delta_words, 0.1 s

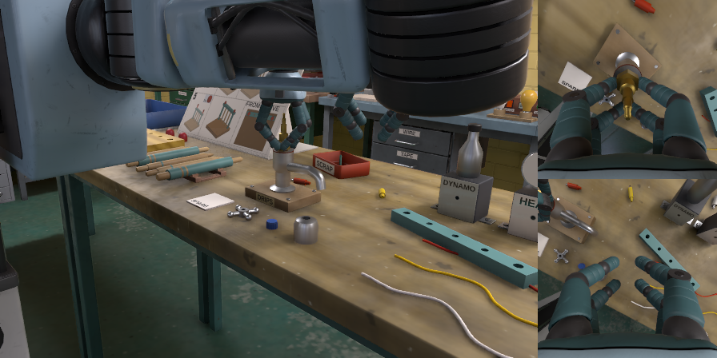R 154 127 675, 13 91 39, 95 0 -30, 19, tips 18 -18 131, 19 18 131, -19 18 131, -19 -18 131. L 27 195 849, 0 100 0, 99 0 -16, 21, tips 19 19 131, 19 -18 131, -19 -6 127, -19 6 127. Base. Camera 1174, 0 30 95, 100 -1 0

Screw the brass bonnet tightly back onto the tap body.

R right 0 open 1t500500500i500500500m500500500r500499500 L left 6 away 1 cw 16 close 15t500485494i499523491m500508496r500491495 B500500500
